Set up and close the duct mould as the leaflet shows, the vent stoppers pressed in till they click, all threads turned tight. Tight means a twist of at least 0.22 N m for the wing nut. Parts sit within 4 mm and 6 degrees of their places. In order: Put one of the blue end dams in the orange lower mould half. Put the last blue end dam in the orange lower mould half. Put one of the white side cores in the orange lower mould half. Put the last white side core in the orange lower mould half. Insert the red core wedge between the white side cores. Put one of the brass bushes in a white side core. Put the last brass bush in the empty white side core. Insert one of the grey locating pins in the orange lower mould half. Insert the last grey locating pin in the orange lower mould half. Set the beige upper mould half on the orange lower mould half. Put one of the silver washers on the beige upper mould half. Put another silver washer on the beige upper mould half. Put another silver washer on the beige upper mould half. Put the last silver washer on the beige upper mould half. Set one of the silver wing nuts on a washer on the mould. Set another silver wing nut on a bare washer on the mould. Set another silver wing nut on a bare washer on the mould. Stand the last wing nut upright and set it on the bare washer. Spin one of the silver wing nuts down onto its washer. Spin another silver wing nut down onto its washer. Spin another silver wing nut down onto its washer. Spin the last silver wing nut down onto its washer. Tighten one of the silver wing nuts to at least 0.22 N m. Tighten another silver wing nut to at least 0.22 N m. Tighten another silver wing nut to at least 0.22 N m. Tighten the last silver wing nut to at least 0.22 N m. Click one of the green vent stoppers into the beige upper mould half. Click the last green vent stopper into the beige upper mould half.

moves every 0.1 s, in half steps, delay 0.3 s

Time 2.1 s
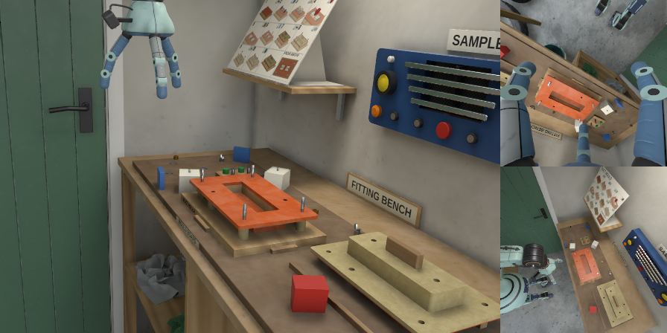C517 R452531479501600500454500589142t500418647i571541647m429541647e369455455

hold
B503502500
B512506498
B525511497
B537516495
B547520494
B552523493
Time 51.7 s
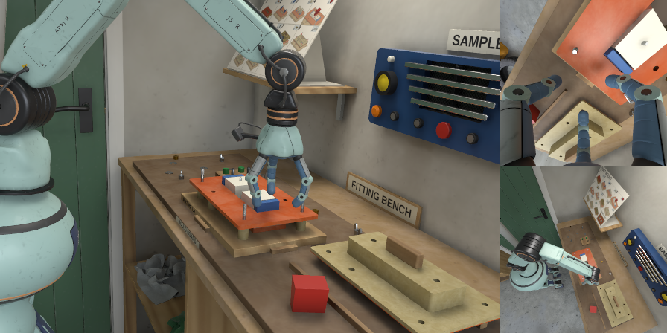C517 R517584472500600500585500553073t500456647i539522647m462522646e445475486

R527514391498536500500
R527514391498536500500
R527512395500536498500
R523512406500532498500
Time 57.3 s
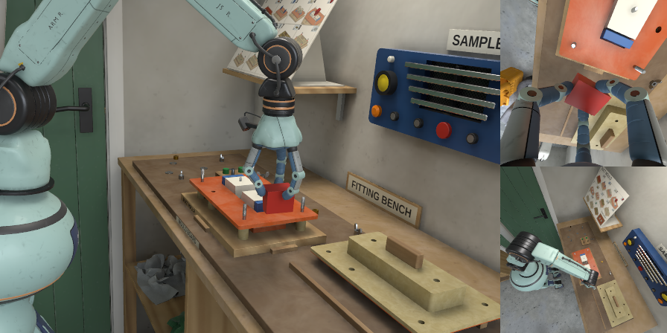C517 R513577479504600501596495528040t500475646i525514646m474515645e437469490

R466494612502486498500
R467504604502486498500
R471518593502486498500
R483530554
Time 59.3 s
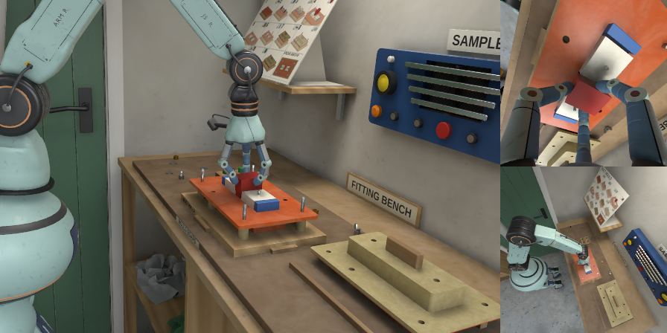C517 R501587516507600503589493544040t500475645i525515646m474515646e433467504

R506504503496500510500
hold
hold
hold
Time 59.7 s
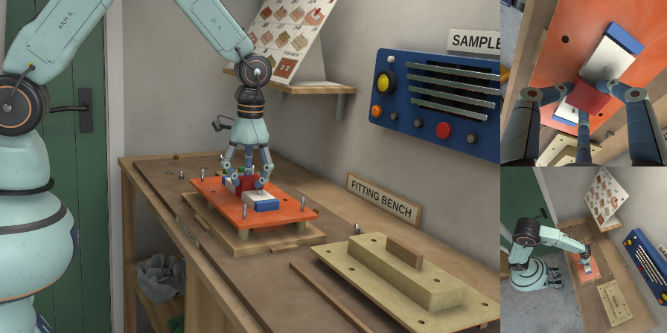C517 R502588517499600499590501545040t500475645i525515646m474515646e437470505

R500504500t500517492m528488486
R500508500t500513495i478490490m522491491
Rt500505499i492496498m508497498
Rt500499500i501500500m499500500
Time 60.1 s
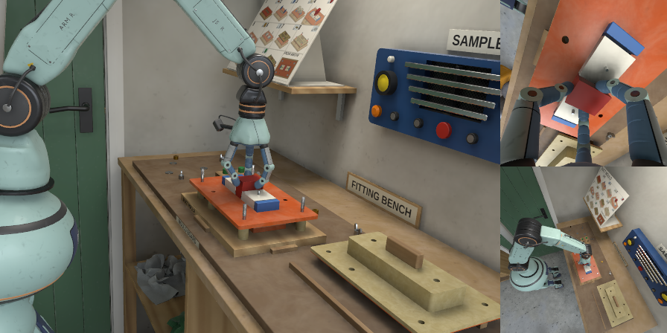C517 R502589517499600499590501544040t500475645i525515646m474515646e437470505

R500500500t500497500i502501500m498501500
Rt500495500i504502500m496502500
Rt500487500i509505500m491505500
Ri510506500m490506500
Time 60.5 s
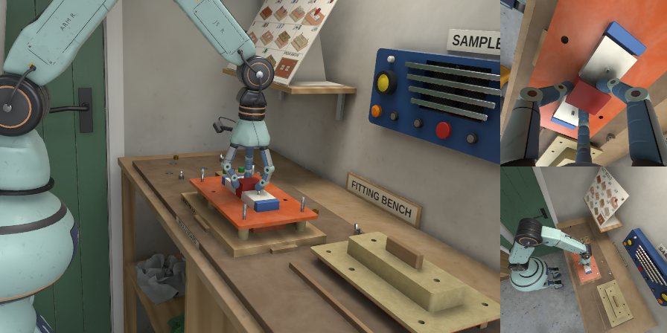C517 R502589517499600499590501544045t500473646i527516647m471516646e438471505

Ri507504500m495504500
Ri502501500m501500500
Ri499499500
hold
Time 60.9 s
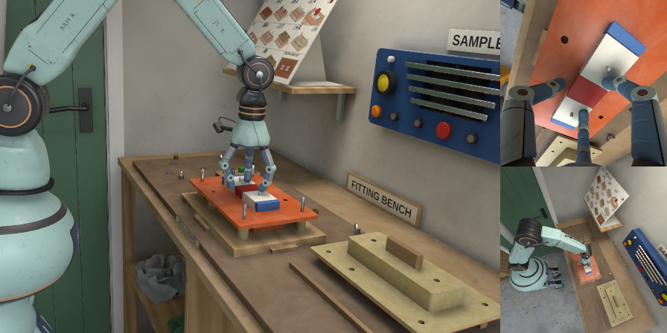C517 R502589517499600499590501544066t500461646i536521647m463522646e438471505

hold
hold
R500478502
R496458510500502500500t500505500i495497500m505497500
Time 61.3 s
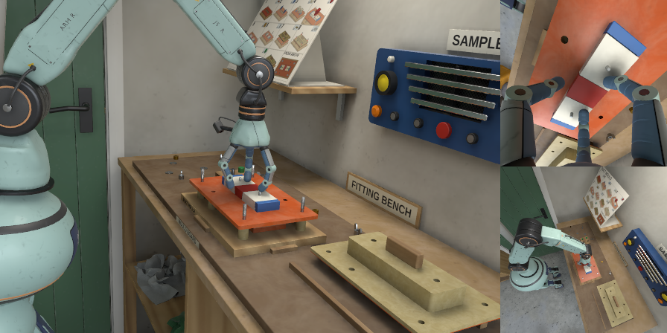C517 R502589517499600499590501544065t500460646i535520647m465520646e438471505

R480456539500506500500t500511500i490494500m510494500
R464470575500510500500t500511500i490494500m510494500
R454488600500512500500t500511500i490494500m510494500
R450506610500514500500t500502500i496498499m504498499
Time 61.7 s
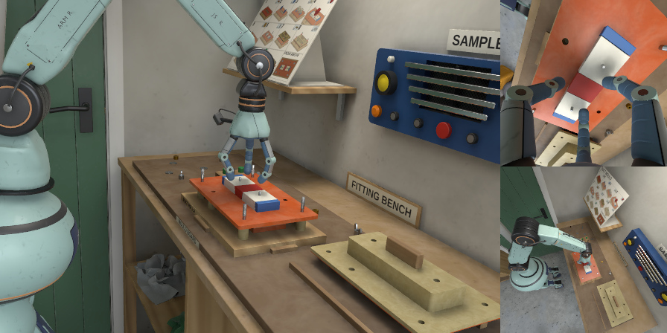C517 R500583520499600499590501543055t500465646i531518647m469518646e434468506

R448514613500516500500t500512496i483491493m516491493
R448514611500514500500t500504500i496498500m504498500
R448514609500514500500t500502501m501499502
R448514613502516500500t500501500i499499500m501499500
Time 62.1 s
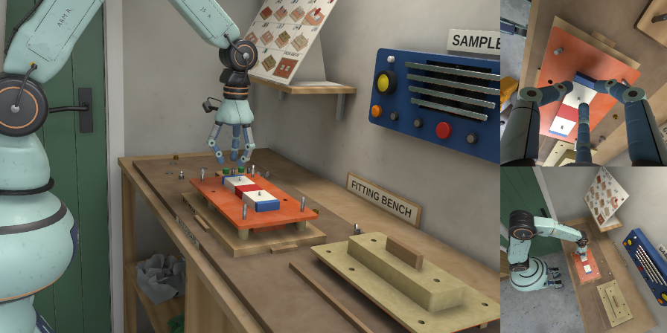C517 R488583546500600499595501532024t500478644i517510644m483510643e429467514

R448514613502516500500t500515494i481489490m518489490
R448514609502514500500t500504499i494497498m506497498
R446514613502514500500t500509496i489493494m511493494
R445514615502514500500t500491504i512507506m488507506
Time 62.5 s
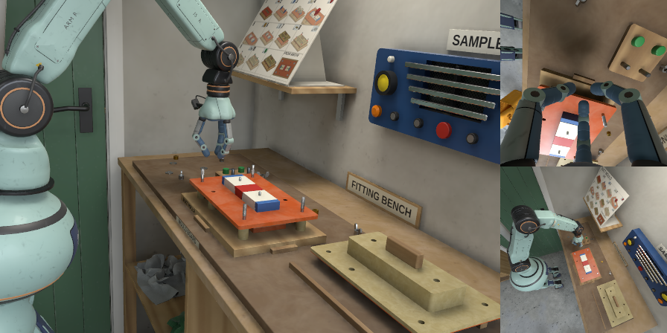C517 R477586571500600499598500521006t500486643i508505641m491505641e427469524

R448514611502514500500
R448514613502514500500
R450514612502514500500
R448514611502516500500
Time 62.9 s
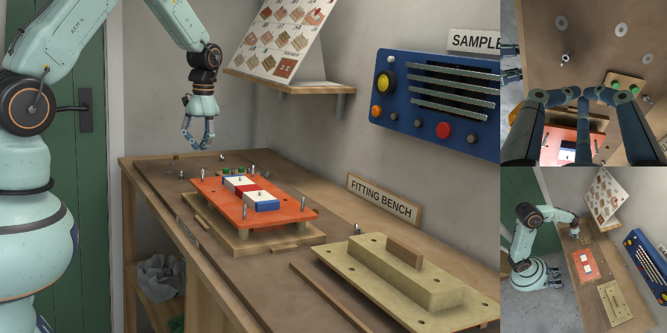C517 R467588593500600499599500511018t500481645i514508645m486508644e425475537

R448514609502516498500
R448514613502514498500
R451518606502514500500
R456524596502512500500
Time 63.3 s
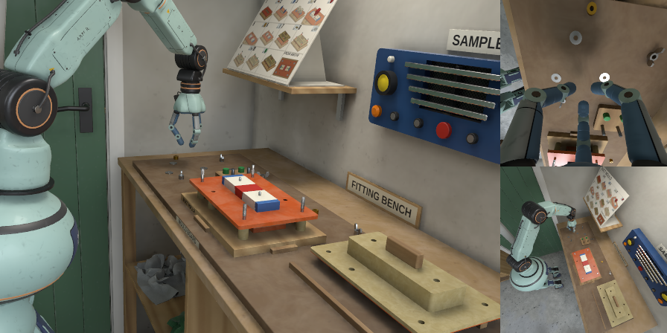C517 R455591617500600499600500500027t500478646i518511646m481511646e422484551

R472532560502508500500
R488538526
R499526506
hold
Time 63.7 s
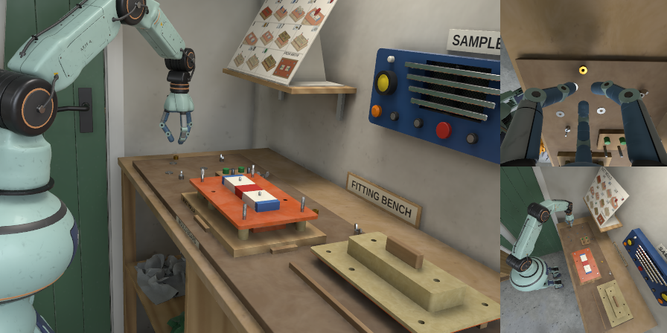C517 R446597636500600499600500491027t500478646i518511646m481511646e418497563

hold
hold
R498512500
R498524500
R498536502
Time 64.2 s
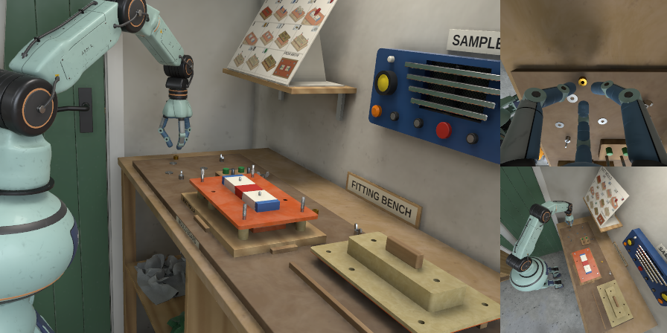C517 R446600637500600500600500491027t500478646i518511646m481511646e419499565

R498542502
R500536500
R500522500
R500510500
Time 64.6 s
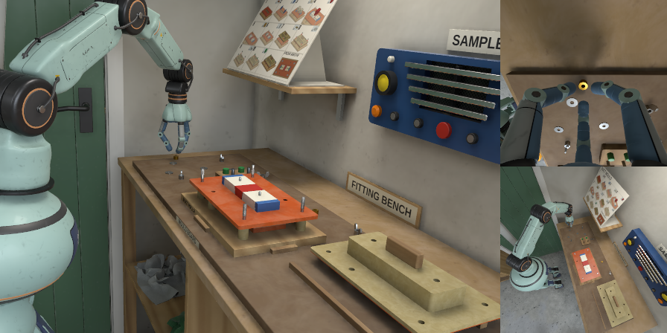C517 R446606637500600500600500491027t500478646i518511646m481511646e419502566

hold
hold
Rt500504500i497498500m504498500
hold
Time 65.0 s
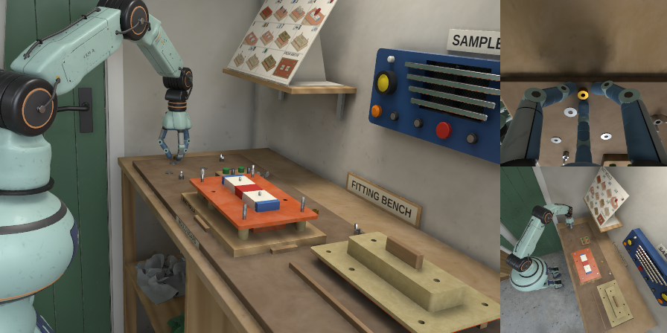C517 R446610637500600500600500491027t500479646i518511646m481511646e419504567

Rt500504500i496498500
Rt500504500i496498500m504498500
Rt500504500
Rt500504500i497498500m504498500
Rt500504500i497498500m504498500
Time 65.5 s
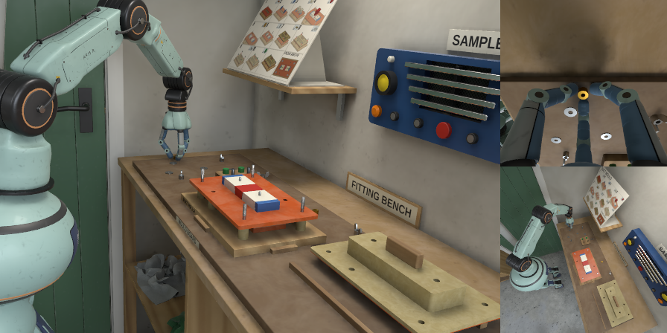C517 R446610637500600500600500491020t500482646i515509646m484509646e419503567

Rt500504500i496498500m504498500
Rt500502499i498499499m502498499
Rt500505497i493496496m508495496
Rt500509494i488493492m513493492
Rt500510495i487493492m513492492
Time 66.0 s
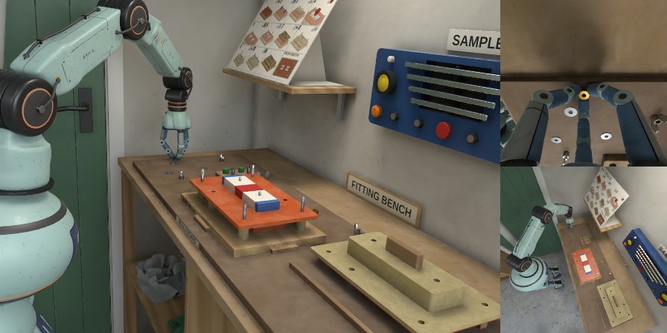C517 R446609637500600500600500491012t500487647i513507647m487508647e419503567

Ri488494493
Rm512493493
hold
hold
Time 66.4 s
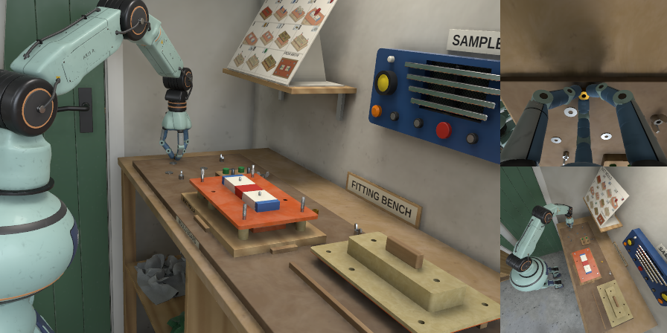C517 R446610637500600500600500491010t500488646i511506645m488507646e419504567

R500492500
R500480500
R500454500
R503436494
R518432464
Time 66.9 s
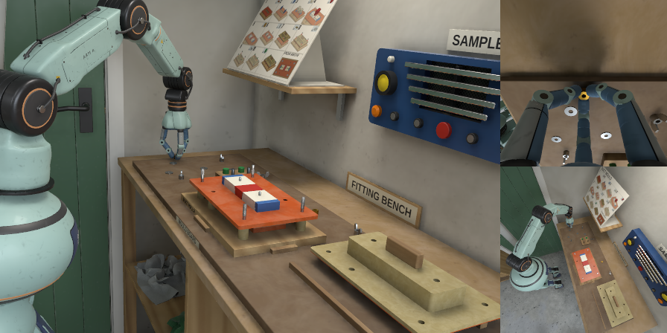C517 R446608637500600500600500491010t500488646i511506645m488507646e419502567

R533442430
R545460406
R551478397
R556486391
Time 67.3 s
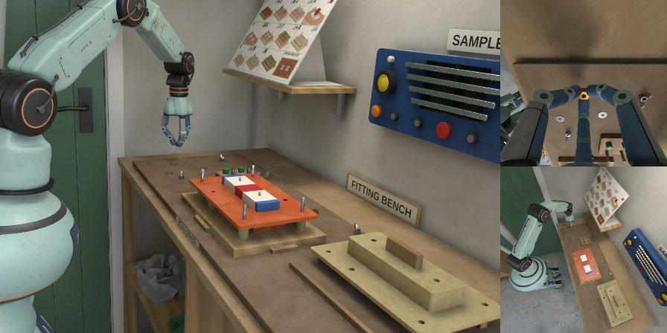C517 R449594630500600501600500491010t500488646i511506645m488507646e420491559

R556488389
R554488391
R554488389
R552488391i488495494m512492493
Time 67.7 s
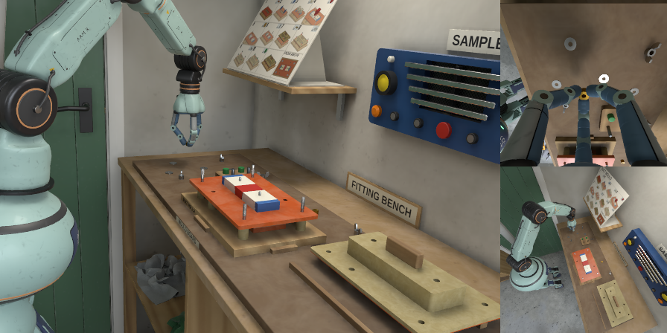C517 R461591607500600501600500491010t500488646i511506645m488507646e424480544

R553488393
R554488391
R554488391
R553488393
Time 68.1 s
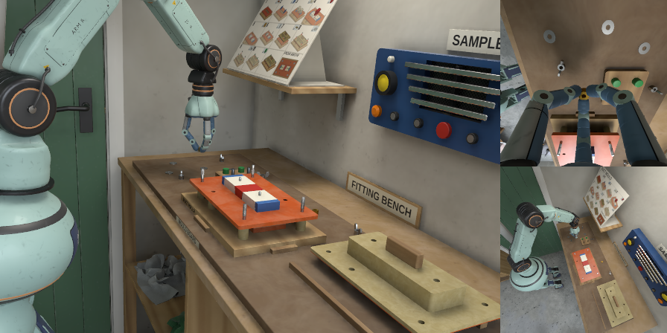C517 R472588583500600501600500491010t500488646i511507645m488507646e426473531

R553488393
R553488393
R554488391
R551488397
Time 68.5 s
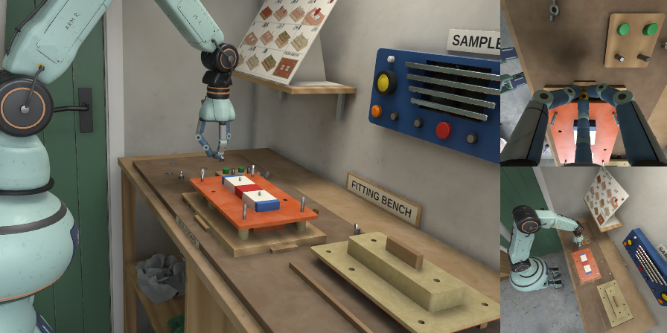C517 R484585559500600501600500491010t500488646i511507645m488507646e428469520

R548490402
R538492425
R526494451
R512498476
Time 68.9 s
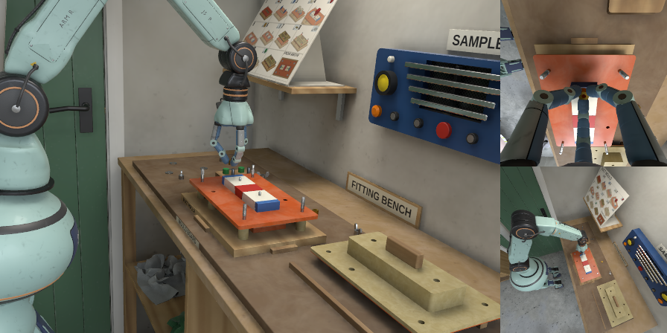C517 R495583536500600501600500491010t500488646i511507645m488507646e431467511

hold
Ri489495494m513493492
hold
hold
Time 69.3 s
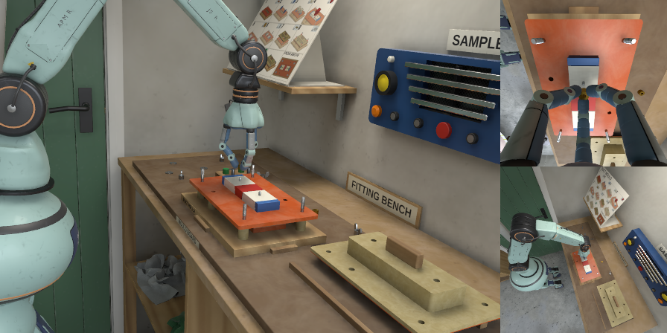C517 R498582529500600500600500491010t500488646i511507645m488507646e432468508

R498508502501500496500
R497514506499500494500
R495516505499500492500
R495516505499500492500
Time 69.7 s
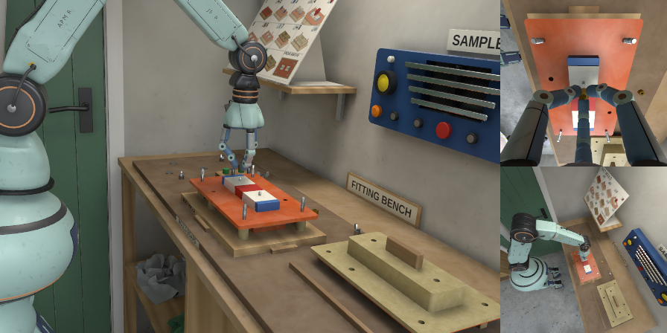C517 R498583530501600500600499491010t500488646i511507645m488507646e432467509

R498514502
R503512496
R503510494
R503508494
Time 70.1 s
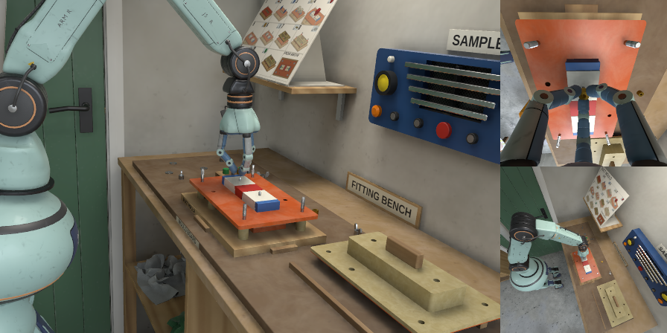C517 R498586530506600499599494491010t500488646i511507645m488507646e432467509

R500508498
R500506500
R500504502
hold
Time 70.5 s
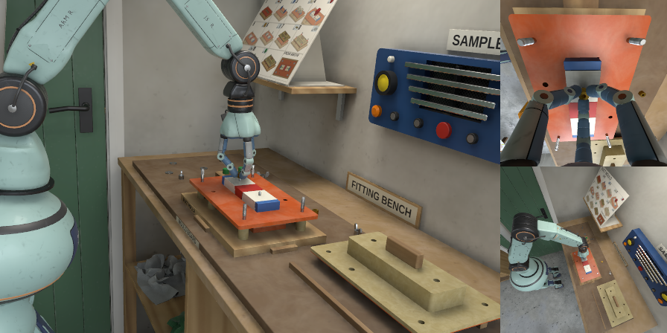C517 R498588529506600499599494491010t500488646i511507645m488507646e433468509

hold
hold
R500502500
Rt500507497i491497496m510495495
R500502500t500502499i497499499m504498499
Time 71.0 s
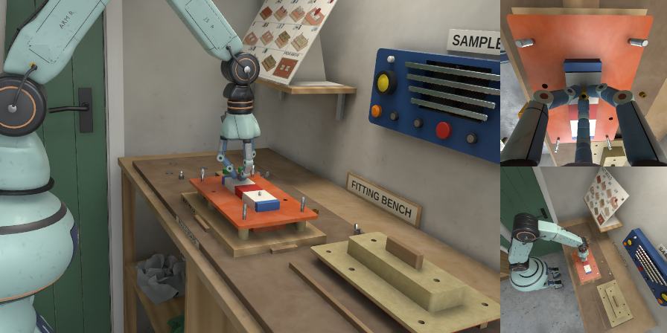C517 R498589530506600499599494491010t500488646i511507645m488507646e433468510

Rt500499500i501500500m499500500
Rt500497500i503501500m497501500
Rt500495500i504502500m496502500
Rt500492500i506504500m494504500
